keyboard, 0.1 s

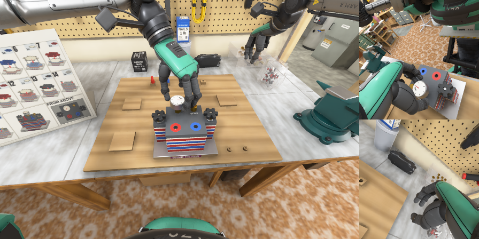R 287 249 554, 0 100 0, -6 0 100, 22, tips 15 28 125, 24 66 126, 6 66 125, -10 40 66, -21 39 60. L -9 235 274, -5 100 -9, -81 1 58, 45, tips 15 -17 124, 24 -77 125, 6 -77 125, -10 -40 66, -21 -40 59. Base. Head 3 44. Camera 394, 0 75 66, 100 0 0

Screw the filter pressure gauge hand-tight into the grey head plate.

L> a1 r1 s1 q12 little 0 1 0
